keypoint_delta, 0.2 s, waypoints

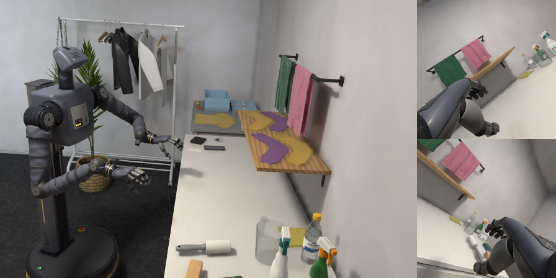R -247 754 1380, 69 70 -21, 66 -72 -21, 70, tips 15 4 125, 21 89 125, 4 89 126, -13 90 122, -27 89 109. L -139 755 1781, 68 70 -21, -67 72 21, 69, tips 15 -5 125, 21 -89 126, 4 -89 125, -13 -90 121, -27 -88 110. Base. Camera 1042, 2 35 94, 100 -6 0

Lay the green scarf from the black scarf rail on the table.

R500474500503496500497502502t500500500i500500500m500500500r500500500l500502500 L500473500t500500500i500500500m500500500r500500500l499496499 B500500500
